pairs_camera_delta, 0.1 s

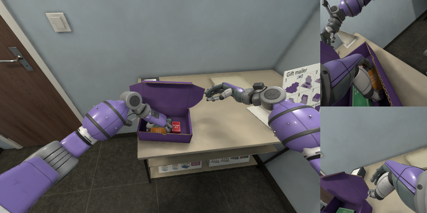R 224 -48 579, -85 32 42, 7 -72 69, 22, tips 15 29 124, 21 66 125, 4 65 125, -13 66 121. L -9 126 604, 0 69 72, -100 -4 4, 71, tips 16 -4 124, 22 -90 125, 4 -90 124, -12 -90 121. Base. Camera 1358, 0 -70 -72

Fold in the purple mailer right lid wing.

R: position x=-22 y=-7 z=+7 rotation rx=-6.0 ry=+0.7 rz=+1.1 grip=-7 thumb thumb_x=+1 thumb_y=+4 thumb_z=-1 index index_x=+0 index_y=-1 index_z=+0 middle middle_x=+0 middle_y=-1 middle_z=-1 ring ring_x=+0 ring_y=-2 ring_z=+0 | L: position x=-1 y=+3 z=+2 rotation rx=-0.3 ry=-0.2 rz=+0.1 grip=-15 thumb thumb_x=+1 thumb_y=-22 thumb_z=-1 index index_x=+0 index_y=+11 index_z=+0 middle middle_x=+0 middle_y=+7 middle_z=-1 ring ring_x=+0 ring_y=+3 ring_z=+0 | base forward=+0 left=+0 turn_left=+0.0
